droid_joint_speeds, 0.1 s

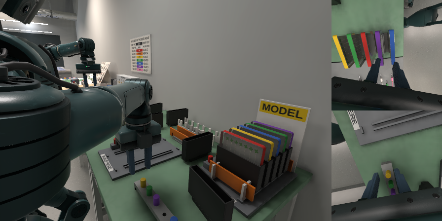R joints 65 82 -72 134 -97 87 -38, 312 -311 77, 0 0 -100, 100 -1 0, 36. L joints 124 71 -103 134 -68 97 -45, 304 260 220, 0 0 -100, -95 31 1, 30. Torso joints 348. Base. Camera 149 -684 358, 53 80 -28, 84 -55 1

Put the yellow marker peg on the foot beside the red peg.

[-0.05, 0.14, -0.02, -0.06, -0.01, -0.10, -0.18, 0.67, 0.00, 0.00, 0.00, 0.01, 0.00, 0.00, 0.01, 0.73, 0.000, 0.000, 0.000, 0.00]
